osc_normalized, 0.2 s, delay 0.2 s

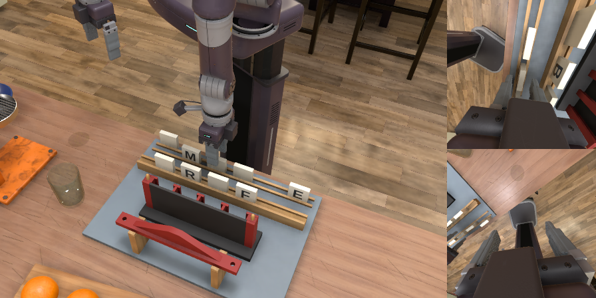R 349 -28 258, 0 0 -100, 0 -100 0, 94. L 262 298 73, 0 0 -100, 91 42 0, 38. Base. Camera 738 855 892, -45 -50 -74, -76 66 1

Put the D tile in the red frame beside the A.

[0.000, 0.000, 0.000, 0.000, 0.000, 0.000, -1.00, 0.000, 0.000, -0.028, 0.006, -0.004, 0.000, 1.00, 0.000, 0.000, 0.000]
